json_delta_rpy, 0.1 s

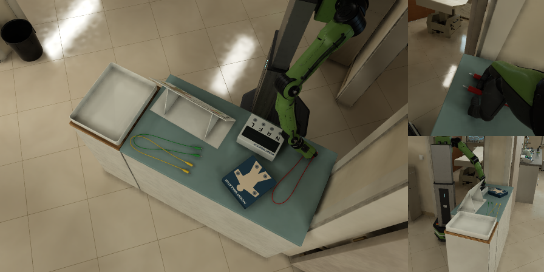R 127 -478 828, 14 30 -95, 91 -42 0, 10, tips 18 29 106, 18 65 108, 6 43 75, -10 40 66. Base. Camera -283 -1249 2526, -7 39 -92, 97 25 3

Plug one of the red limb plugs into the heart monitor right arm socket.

{"arm": {"position": {"x": 0.0, "y": -0.1, "z": -1.3}, "rotation": {"roll": -0.4, "pitch": 0.0, "yaw": 0.0}, "grip": 0.11}}
